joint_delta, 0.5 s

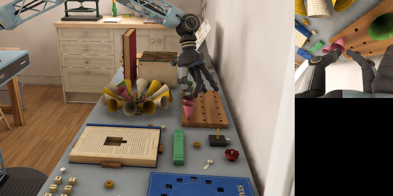R joints -3 59 2 58 -31 63 -28, 964 -66 926, 8 -43 -90, 71 66 -25, 13, tips 0 -20 175, 30 125 157, 0 17 178, -30 125 156. Torso joints 488. Base. Camera 831 -1224 1379, -4 92 -38, 100 4 0

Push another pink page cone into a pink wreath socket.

R499506497510497485508488t500506500i500499500m500493500r500500500 B500500500
